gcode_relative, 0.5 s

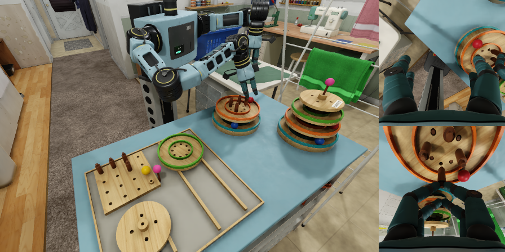R 513 -26 161, 36 18 -91, -44 90 0, 4, tips 19 -10 130, 19 10 130, -19 6 128, -19 -6 128. L 425 137 223, 0 0 -100, 41 -91 0, 112, tips 19 66 131, 19 -66 131, -19 -66 131, -19 66 131. Base. Camera 728 -740 555, -48 61 -63, 80 60 -3

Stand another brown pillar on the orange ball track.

T1 G91 G1 X-0.2 Y-1.4 Z0.3 A0.0 B0.0 C0.0 S0.0
T1 M100 (thumb) 0.0 -1.8 1.3
T1 M100 (index) 0.0 5.0 2.3
T1 M100 (middle) 0.0 5.1 2.4
T1 M100 (ring) 0.0 -5.1 2.4
